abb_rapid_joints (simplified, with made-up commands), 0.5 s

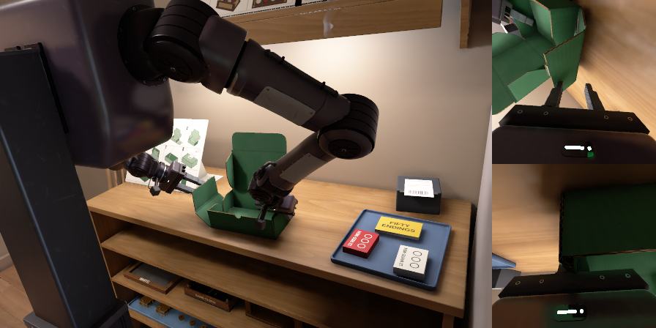R joints 40 47 -95 97 4 -49 89, 479 -169 829, 63 1 -78, -2 100 0, 9. L joints 20 62 -70 105 1 -8 108, 455 143 896, 59 -55 -59, -2 72 -70, 42. Torso joints 866. Base. Camera -371 -579 1368, 79 50 -35, 49 -86 -12
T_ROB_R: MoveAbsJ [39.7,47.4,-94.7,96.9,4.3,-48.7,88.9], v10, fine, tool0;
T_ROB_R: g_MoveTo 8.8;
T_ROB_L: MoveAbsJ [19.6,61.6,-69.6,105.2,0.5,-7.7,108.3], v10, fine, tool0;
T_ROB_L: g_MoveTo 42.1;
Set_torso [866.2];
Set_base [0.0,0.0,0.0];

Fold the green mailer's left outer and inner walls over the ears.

T_ROB_R: MoveAbsJ [39.5,46.3,-96.5,95.2,7.8,-48.1,87.5], v20, fine, tool0;
T_ROB_R: g_MoveTo 0.0;
T_ROB_L: MoveAbsJ [17.1,51.3,-69.3,100.8,8.4,-8.5,105.6], v150, fine, tool0;
T_ROB_L: g_MoveTo 42.2;
